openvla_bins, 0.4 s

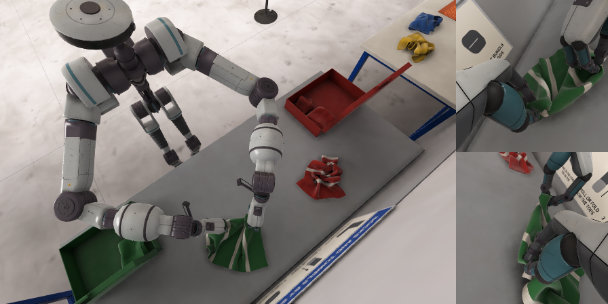R -52 367 1059, 7 42 90, 100 -2 -7, 0, tips 22 49 152, 31 68 154, 6 65 153. L 120 314 1017, 8 42 91, 14 -90 40, 0, tips 22 -50 152, 30 -73 153, 6 -69 154. Base. Camera 1988, -7 -42 -90

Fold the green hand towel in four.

128 128 129 128 128 128 0 128 128 128 128 128 128 128 128 128 128 128 129 128 128 128 0 128 128 128 128 128 128 128 128 128 128 128 128
